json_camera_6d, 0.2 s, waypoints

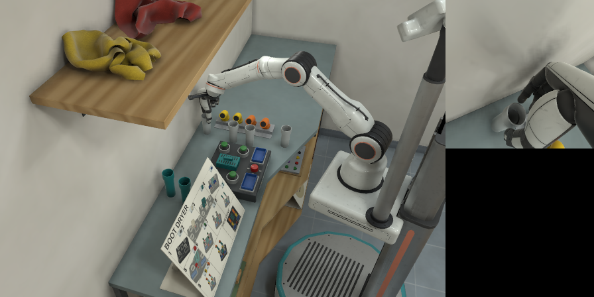R -81 -165 1925, 2 74 68, -29 -64 71, 38, tips 21 25 177, 21 108 178, 9 62 105, -14 57 94, -31 55 85. Base. Camera 1283, -2 -74 -67
{"arm": {"position": [-0.081, -0.165, 1.925], "rotation": [-0.958, 0.208, -0.198, -0.286, -0.645, 0.709], "gripper": 0.038, "thumb": [0.021, 0.025, 0.177], "index": [0.021, 0.108, 0.178], "middle": [0.009, 0.062, 0.105], "ring": [-0.014, 0.057, 0.094], "little": [-0.031, 0.055, 0.085]}, "base": [0.000, 0.000, 0.000]}

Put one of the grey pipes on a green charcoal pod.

{"arm": {"position": [-0.081, -0.162, 1.928], "rotation": [-0.958, 0.208, -0.198, -0.286, -0.646, 0.708], "gripper": 0.021, "thumb": [0.021, 0.038, 0.177], "index": [0.021, 0.096, 0.178], "middle": [0.009, 0.062, 0.106], "ring": [-0.014, 0.057, 0.094], "little": [-0.030, 0.055, 0.084]}, "base": [0.000, 0.000, 0.000]}
